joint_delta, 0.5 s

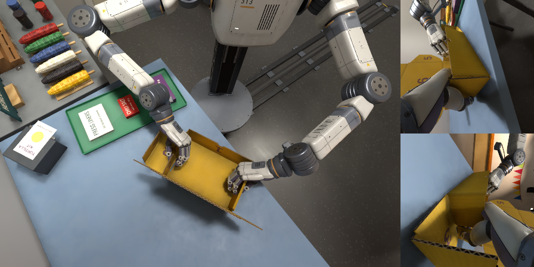R joints 49 72 -64 121 42 -32 -22, 558 -266 834, 70 -22 -68, 32 95 2, 11, tips 15 30 125, 21 55 126, 4 58 126, -13 62 122, -27 64 109. L joints 74 21 -82 74 102 -42 -88, 653 -49 825, 57 -26 -78, 40 92 -1, 12, tips 15 -34 125, 21 -62 125, 4 -60 125, -13 -67 121, -27 -60 109. Torso joints 587. Base. Camera 735 -216 1537, -36 5 -93, 1 100 5

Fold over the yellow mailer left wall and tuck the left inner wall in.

R494498501498491507506489t500507499i499494498m500494499r500484500l500485500 L496500501499500504494499t500500500i500500500m500501500r500500500l500501500 B500500500
